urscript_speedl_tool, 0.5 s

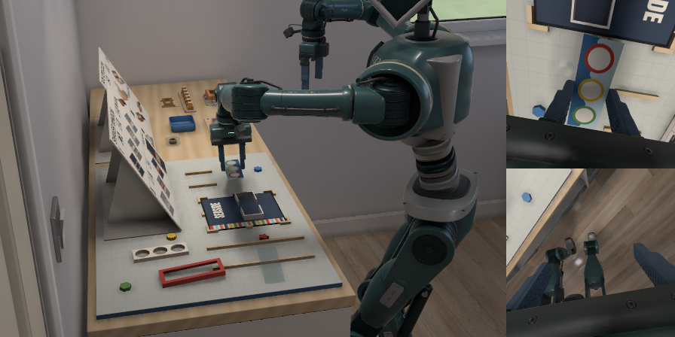R 164 613 1997, 0 100 0, 39 0 92, 110. L -71 794 1790, 3 100 -1, -99 3 -14, 44. Base. Camera 871, -1 41 91, 100 2 0

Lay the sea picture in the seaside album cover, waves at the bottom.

speedl(in_tool([0.000, 0.000, 0.000, 0.00, 0.00, 0.00]), a=5) # right
rq_move(0) # right
speedl(in_tool([0.234, -0.038, 0.035, 0.12, 0.03, -0.09]), a=5) # left
rq_move(181) # left
set_base([0.000, 0.000, 0.000])
